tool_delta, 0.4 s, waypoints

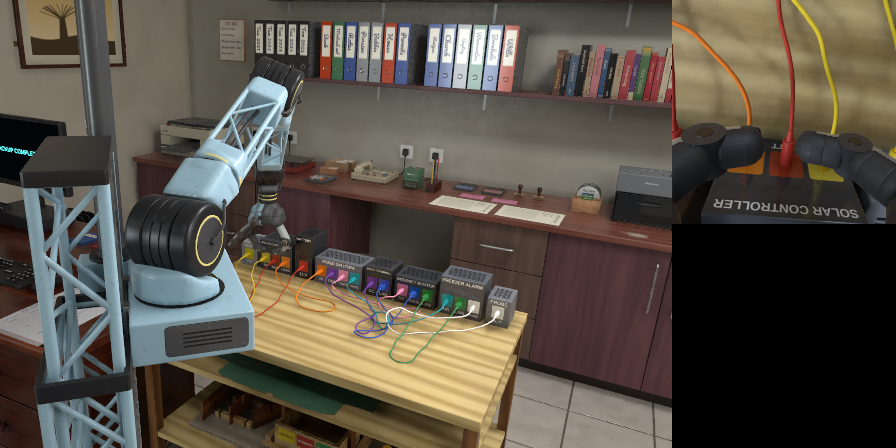R -200 669 1742, 0 100 3, -92 -1 39, 19, tips 0 -25 158, 30 125 156, 0 18 160, -30 125 157. Base. Camera 1565, 1 31 95, 100 -4 0

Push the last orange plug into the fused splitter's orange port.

R479511541500499500496t500503499i500497503m500496498r500498501 B500500500
